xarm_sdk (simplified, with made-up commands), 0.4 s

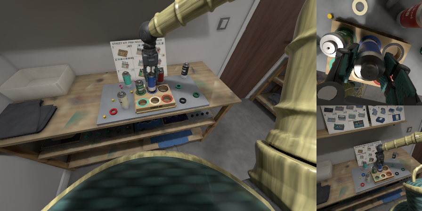R 692 20 993, 1 0 -100, 18 -98 0, 50. Camera 128 -3 1378, 65 -2 -76, -4 -100 0
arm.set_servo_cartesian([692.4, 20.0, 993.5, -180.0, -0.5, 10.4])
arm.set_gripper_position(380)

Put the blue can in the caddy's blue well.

arm.set_servo_cartesian([692.7, 20.2, 983.2, -179.9, -0.6, 10.4])
arm.set_gripper_position(304)
